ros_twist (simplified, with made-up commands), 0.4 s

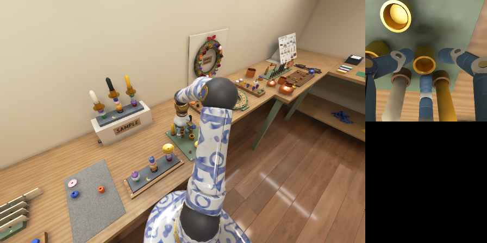R 466 -237 46, 0 1 -100, 41 91 1, 36, tips 0 -26 146, 22 13 147, -23 13 147. Base. Camera 6 101 683, 58 -43 -69, -60 -80 0

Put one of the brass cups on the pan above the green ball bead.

twist: {linear: {x: 0.002, y: 0.001, z: -0.009}, angular: {x: 0.00, y: 0.00, z: 0.00}}
gripper: {position: 0.033}
thumb: {thumb_x: 0.000, thumb_y: 0.006, thumb_z: 0.000}
index: {index_x: -0.008, index_y: -0.006, index_z: 0.000}
middle: {middle_x: 0.006, middle_y: -0.003, middle_z: 0.000}
cmd_vel: {linear: {x: 0.000, y: 0.000}, angular: {z: 0.000}}
